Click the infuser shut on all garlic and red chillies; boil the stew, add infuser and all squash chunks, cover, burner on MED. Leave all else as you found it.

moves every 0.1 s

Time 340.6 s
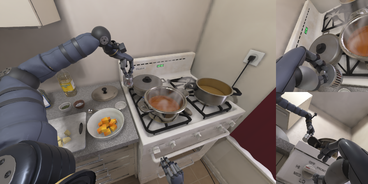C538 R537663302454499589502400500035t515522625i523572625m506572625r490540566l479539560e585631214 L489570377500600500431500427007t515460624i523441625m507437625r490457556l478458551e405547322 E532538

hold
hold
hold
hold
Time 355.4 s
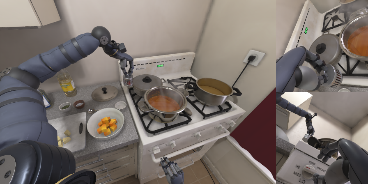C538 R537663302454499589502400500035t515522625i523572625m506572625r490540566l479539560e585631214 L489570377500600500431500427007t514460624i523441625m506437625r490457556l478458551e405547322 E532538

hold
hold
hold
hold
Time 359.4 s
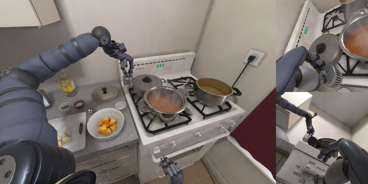C538 R537663302454499589502400500035t515522625i523572625m506572625r490540566l479539560e585631214 L489570377500600500431500427007t514460624i523441625m506437625r490457556l478458551e405547322 E532538

hold
hold
hold
hold
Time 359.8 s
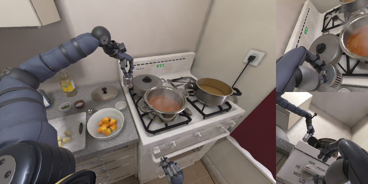C538 R537663302454499589502400500035t515522625i523572625m506572625r490540566l479539560e585631214 L489570377500600500431500427007t514460624i523441625m506437625r490457556l478458551e405547322 E532538

Lt501481492
hold
hold
hold
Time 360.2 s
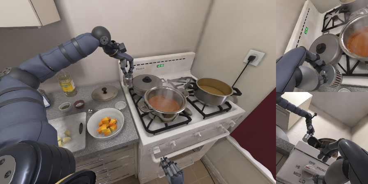C538 R537663302454499589502400500035t515522625i523572625m506572625r490540566l479539560e585631214 L489570377500600500431500427007t514460624i523441625m506437625r490457556l478458551e405547322 E532538

hold
hold
hold
hold
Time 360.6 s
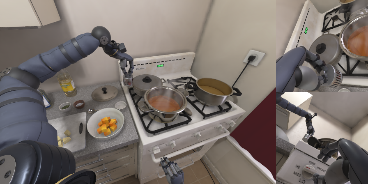C538 R537663302454499589502400500035t515522625i523572625m506572625r490540566l479539560e585631214 L489570377500600500431500427007t514460624i523441625m506437625r490457556l478458551e405547322 E532538

hold
hold
hold
hold
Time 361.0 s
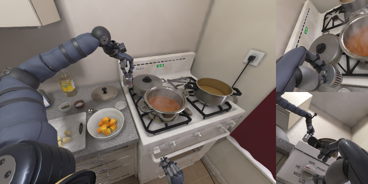C538 R537663302454499589502400500035t515522625i523572625m506572625r490540566l479539560e585631214 L489570377500600500431500427007t514460624i523441625m506437625r490457556l478458551e405547322 E532538

hold
hold
hold
hold
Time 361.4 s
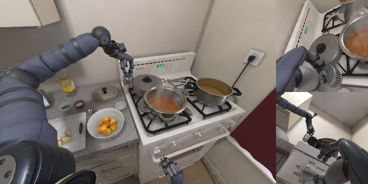C538 R537663302454499589502400500035t515522625i523572625m506572625r490540566l479539560e585631214 L489570377500600500431500427007t514460624i523441625m506437625r490457556l478458551e405547322 E532538

hold
hold
hold
hold
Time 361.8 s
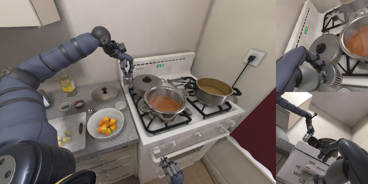C538 R537663302454499589502400500035t515522625i523572625m506572625r490540566l479539560e585631214 L489570377500600500431500427007t514460624i523441625m506437625r490457556l478458551e405547322 E532538

hold
Lt503481492
hold
hold
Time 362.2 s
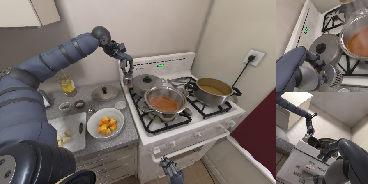C538 R537663302454499589502400500035t515522625i523572625m506572625r490540566l479539560e585631214 L489570377500600500431500427007t514461624i523441625m506437625r490457556l478458551e405547322 E532538

hold
hold
hold
hold
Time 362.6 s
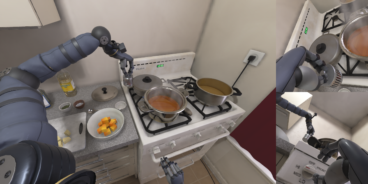C538 R537663302454499589502400500035t515522625i523572625m506572625r490540566l479539560e585631214 L489570377500600500431500427007t514461624i523441625m506437625r490457556l478458551e405547322 E532538

hold
hold
hold
hold
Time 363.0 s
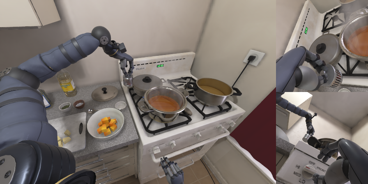C538 R537663302454499589502400500035t515522625i523572625m506572625r490540566l479539560e585631214 L489570377500600500431500427007t514461624i523441625m506437625r490457556l478458551e405547322 E532538

hold
hold
hold
hold
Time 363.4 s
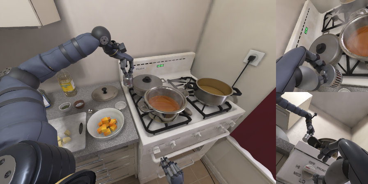C538 R537663302454499589502400500035t515522625i523572625m506572625r490540566l479539560e585631214 L489570377500600500431500427007t514461624i523441625m506437625r490457556l478458551e405547322 E532538

hold
hold
hold
hold
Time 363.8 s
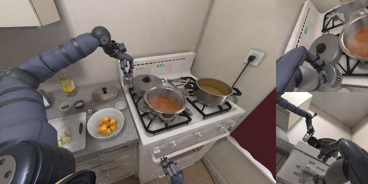C538 R537663302454499589502400500035t515522625i523572625m506572625r490540566l479539560e585631214 L489570377500600500431500427007t514461624i523441625m506437625r490457556l478458551e405547322 E532538

hold
hold
hold
hold
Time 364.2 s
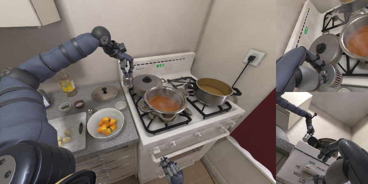C538 R537663302454499589502400500035t515522625i523572625m506572625r490540566l479539560e585631214 L489570377500600500431500427007t514461624i523441625m506437625r490457556l478458551e405547322 E532538

hold
hold
hold
hold
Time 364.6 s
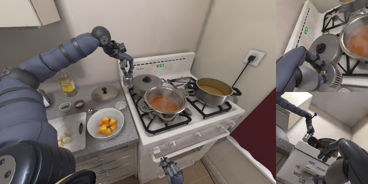C538 R537663302454499589502400500035t515522625i523572625m506572625r490540566l479539560e585631214 L489570377500600500431500427007t514461624i523441625m506437625r490457556l478458551e405547322 E532538

hold
hold
hold
hold
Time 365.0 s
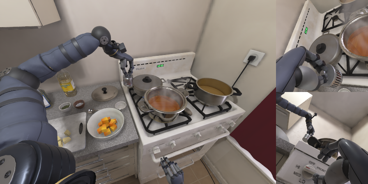C538 R537663302454499589502400500035t515522625i523572625m506572625r490540566l479539560e585631214 L489570377500600500431500427007t514461624i523441625m506437625r490457556l478458551e405547322 E532538

hold
hold
hold
hold
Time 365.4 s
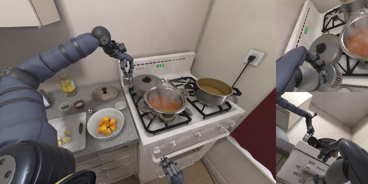C538 R537663302454499589502400500035t515522625i523572625m506572625r490540566l479539560e585631214 L489570377500600500431500427007t514461624i523441625m506437625r490457556l478458551e405547322 E532538

hold
hold
hold
hold
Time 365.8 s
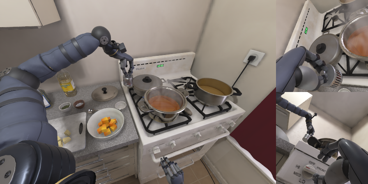C538 R537663302454499589502400500035t515522625i523572625m506572625r490540566l479539560e585631214 L489570377500600500431500427007t514461624i523441625m506437625r490457556l478458551e405547322 E532538

hold
hold
hold
hold
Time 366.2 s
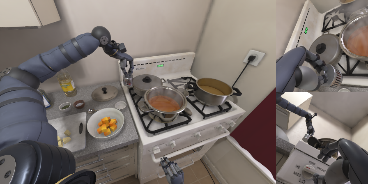C538 R537663302454499589502400500035t515522625i523572625m506572625r490540566l479539560e585631214 L489570377500600500431500427007t514461624i523441625m506437625r490457556l478458551e405547322 E532538

hold
hold
hold
hold
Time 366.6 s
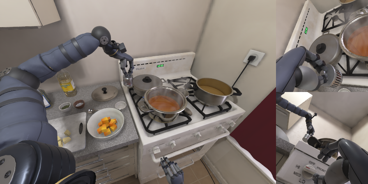C538 R537663302454499589502400500035t515522625i523572625m506572625r490540566l479539560e585631214 L489570377500600500431500427007t514461624i523441625m506437625r490457556l478458551e405547322 E532538

hold
hold
hold
hold
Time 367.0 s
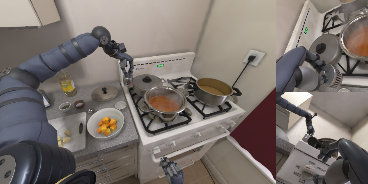C538 R537663302454499589502400500035t515522625i523572625m506572625r490540566l479539560e585631214 L489570377500600500431500427007t514461624i523441625m506437625r490457556l478458551e405547322 E532538

hold
hold
hold
hold
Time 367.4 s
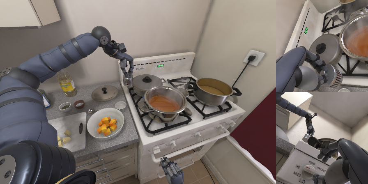C538 R537663302454499589502400500035t515522625i523572625m506572625r490540566l479539560e585631214 L489570377500600500431500427007t514461624i523441625m506437625r490457556l478458551e405547322 E532538

hold
hold
hold
hold
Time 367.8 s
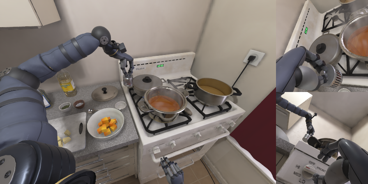C538 R537663302454499589502400500035t515522625i523572625m506572625r490540566l479539560e585631214 L489570377500600500431500427007t514461624i523441625m506437625r490457556l478458551e405547322 E532538

hold
hold
hold
hold
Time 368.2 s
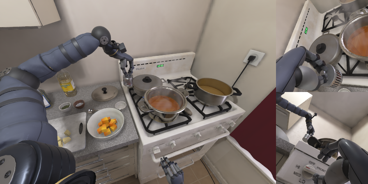C538 R537663302454499589502400500035t515522625i523572625m506572625r490540566l479539560e585631214 L489570377500600500431500427007t514461624i523441625m506437625r490457556l478458551e405547322 E532538

hold
hold
hold
hold
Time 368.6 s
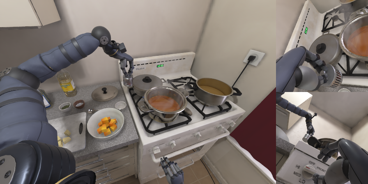C538 R537663302454499589502400500035t515522625i523572625m506572625r490540566l479539560e585631214 L489570377500600500431500427007t514461624i523441625m506437625r490457556l478458551e405547322 E532538

hold
hold
hold
hold
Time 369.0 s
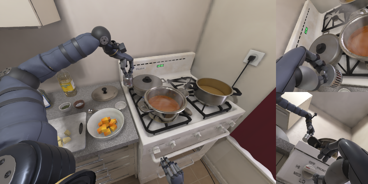C538 R537663302454499589502400500035t515522625i523572625m506572625r490540566l479539560e585631214 L489570377500600500431500427007t514461624i523441625m506437625r490457556l478458551e405547322 E532538

hold
hold
hold
hold
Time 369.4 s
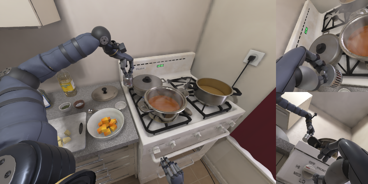C538 R537663302454499589502400500035t515522625i523572625m506572625r490540566l479539560e585631214 L489570377500600500431500427007t514461624i523441625m506437625r490457556l478458551e405547322 E532538

hold
hold
hold
hold
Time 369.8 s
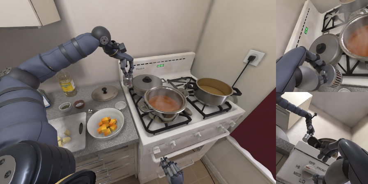C538 R537663302454499589502400500035t515522625i523572625m506572625r490540566l479539560e585631214 L489570377500600500431500427007t514461624i523441625m506437625r490457556l478458551e405547322 E532538

hold
hold
hold
hold
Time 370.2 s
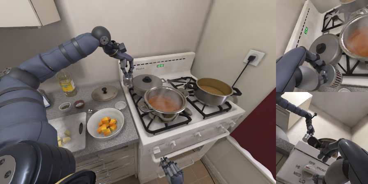C538 R537663302454499589502400500035t515522625i523572625m506572625r490540566l479539560e585631214 L489570377500600500431500427007t514461624i523441625m506437625r490457556l478458551e405547322 E532538

hold
hold
hold
hold
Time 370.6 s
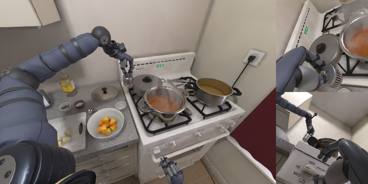C538 R537663302454499589502400500035t515522625i523572625m506572625r490540566l479539560e585631214 L489570377500600500431500427007t514461624i523441625m506437625r490457556l478458551e405547322 E532538

hold
hold
hold
hold
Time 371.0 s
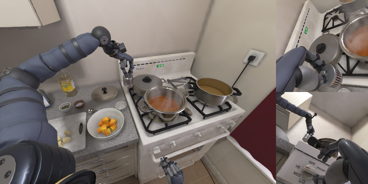C538 R537663302454499589502400500035t515522625i523572625m506572625r490540566l479539560e585631214 L489570377500600500431500427007t514461624i523441625m506437625r490457556l478458551e405547322 E532538

hold
hold
hold
hold
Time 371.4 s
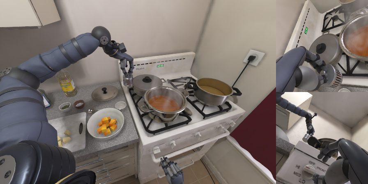C538 R537663302454499589502400500035t515522625i523572625m506572625r490540566l479539560e585631214 L489570377500600500431500427007t514461624i523441625m506437625r490457556l478458551e405547322 E532538

hold
hold
hold
hold
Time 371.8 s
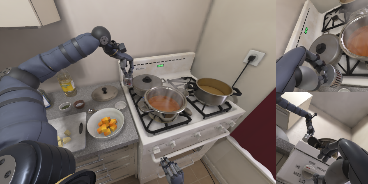C538 R537663302454499589502400500035t515522625i523572625m506572625r490540566l479539560e585631214 L489570377500600500431500427007t514461624i523441625m506437625r490457556l478458551e405547322 E532538

hold
hold
hold
hold
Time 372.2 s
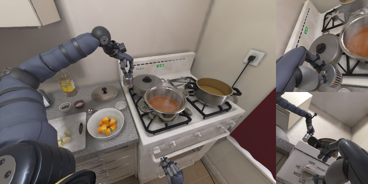C538 R537663302454499589502400500035t515522625i523572625m506572625r490540566l479539560e585631214 L489570377500600500431500427007t514461624i523441625m506437625r490457556l478458551e405547322 E532538

hold
hold
hold
hold
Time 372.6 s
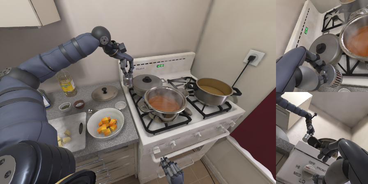C538 R537663302454499589502400500035t515522625i523572625m506572625r490540566l479539560e585631214 L489570377500600500431500427007t514461624i523441625m506437625r490457556l478458551e405547322 E532538

hold
hold
hold
hold
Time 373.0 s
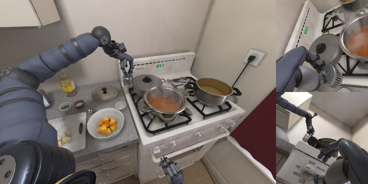C538 R537663302454499589502400500035t515522625i523572625m506572625r490540566l479539560e585631214 L489570377500600500431500427007t514461624i523441625m506437625r490457556l478458551e405547322 E532538

hold
hold
hold
hold
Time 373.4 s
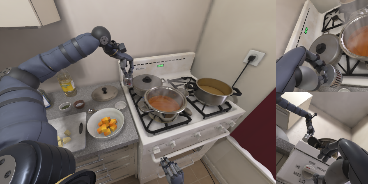C538 R537663302454499589502400500035t515522625i523572625m506572625r490540566l479539560e585631214 L489570377500600500431500427007t514461624i523441625m506437625r490457556l478458551e405547322 E532538

hold
hold
hold
hold
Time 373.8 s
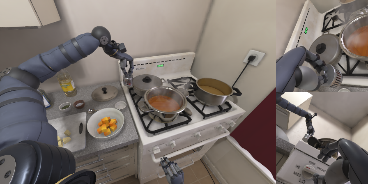C538 R537663302454499589502400500035t515522625i523572625m506572625r490540566l479539560e585631214 L489570377500600500431500427007t514461624i523441625m506437625r490457556l478458551e405547322 E532538

hold
hold
hold
hold
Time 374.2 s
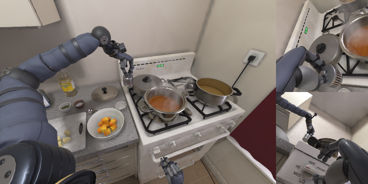C538 R537663302454499589502400500035t515522625i523572625m506572625r490540566l479539560e585631214 L489570377500600500431500427007t514461624i523441625m506437625r490457556l478458551e405547322 E532538

hold
hold
hold
hold
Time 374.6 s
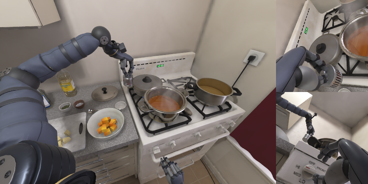C538 R537663302454499589502400500035t515522625i523572625m506572625r490540566l479539560e585631214 L489570377500600500431500427007t514461624i523441625m506437625r490457556l478458551e405547322 E532538

hold
hold
hold
hold
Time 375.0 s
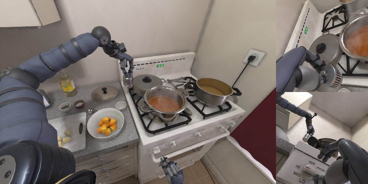C538 R537663302454499589502400500035t515522625i523572625m506572625r490540566l479539560e585631214 L489570377500600500431500427007t514461624i523441625m506437625r490457556l478458551e405547322 E532538

hold
hold
hold
hold
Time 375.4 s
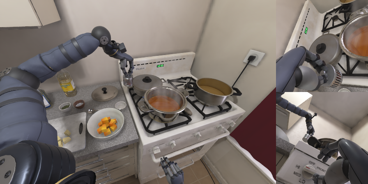C538 R537663302454499589502400500035t515522625i523572625m506572625r490540566l479539560e585631214 L489570377500600500431500427007t514461624i523441625m506437625r490457556l478458551e405547322 E532538

hold
hold
hold
hold
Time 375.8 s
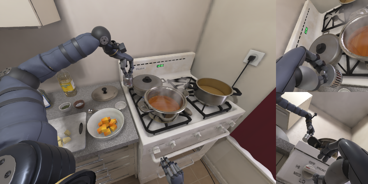C538 R537663302454499589502400500035t515522625i523572625m506572625r490540566l479539560e585631214 L489570377500600500431500427007t514461624i523441625m506437625r490457556l478458551e405547322 E532538

hold
hold
hold
hold
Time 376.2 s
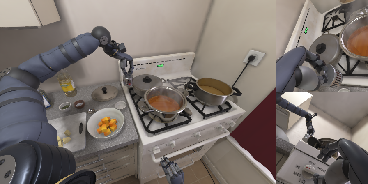C538 R537663302454499589502400500035t515522625i523572625m506572625r490540566l479539560e585631214 L489570377500600500431500427007t514461624i523441625m506437625r490457556l478458551e405547322 E532538

hold
hold
hold
hold
